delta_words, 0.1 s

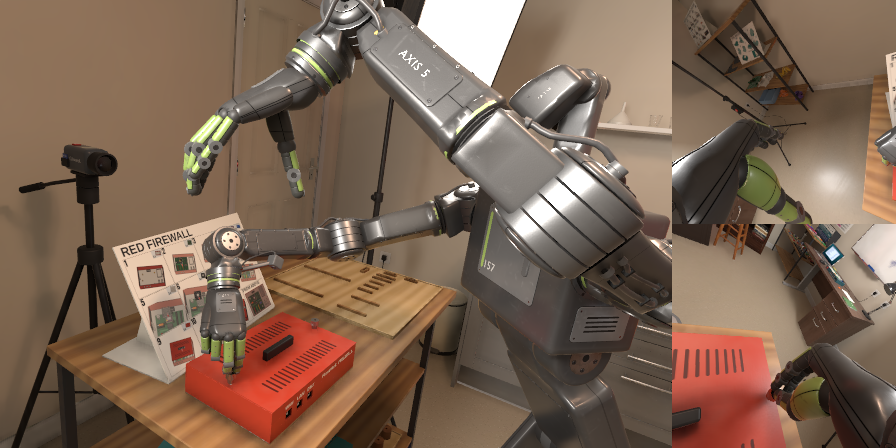R -144 460 668, -1 100 0, 32 0 -95, 0, tips 16 44 123, 25 53 126, 6 51 124, -10 41 59, -21 40 54. L -94 89 485, 0 100 0, 97 0 23, 96, tips 15 12 123, 21 -106 124, 4 -106 125, -13 -107 122, -28 -104 102. Base. Camera 568, 3 25 97, 99 -11 0

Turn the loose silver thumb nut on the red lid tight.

R right 1 down 7 away 3 cw 20t500507498i498493497m500498499r500501498l500501498 L left 1 away 1 tipaway 0 B500500500
